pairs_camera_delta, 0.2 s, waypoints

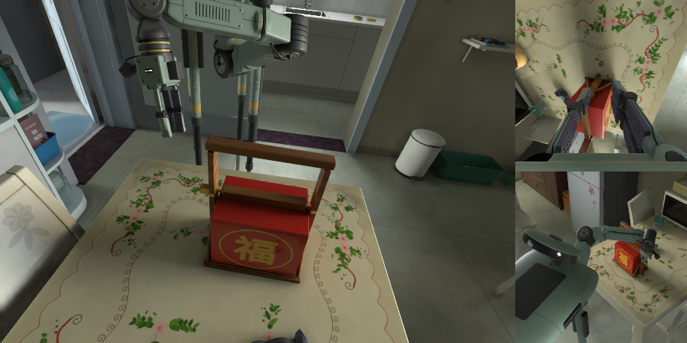R -199 -102 590, 8 93 36, 12 -37 92, 34. Base. Camera 1346, 9 -77 -63

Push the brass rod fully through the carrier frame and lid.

done
